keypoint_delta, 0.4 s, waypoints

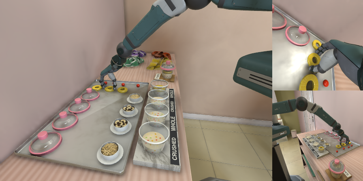R -158 354 726, 4 100 -2, -89 4 46, 52, tips 15 13 124, 24 80 125, 7 81 125. Base. Camera 375, -1 46 89, 100 2 0

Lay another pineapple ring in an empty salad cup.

R498494501496501502504501498t500500500i500499500 B500500500
